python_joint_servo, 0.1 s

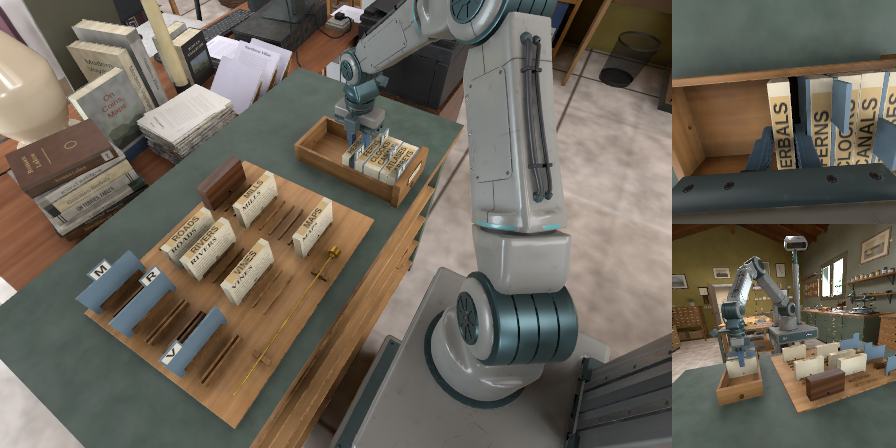R joints 56 44 22 94 -22 47 -113, 478 -364 67, 0 -1 -100, -100 3 0, 25. Torso joints 566. Base. Camera 156 260 697, 32 -50 -81, -86 -52 -2
arm.servo_j([0.986, 0.767, 0.391, 1.635, -0.380, 0.812, -1.967])
arm.gripper.move(0.025)
torso.move(0.566)
base.move(0.000, 0.000, 0.000)

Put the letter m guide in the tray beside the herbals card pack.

arm.servo_j([0.982, 0.754, 0.392, 1.639, -0.379, 0.820, -1.962])
arm.gripper.move(0.035)
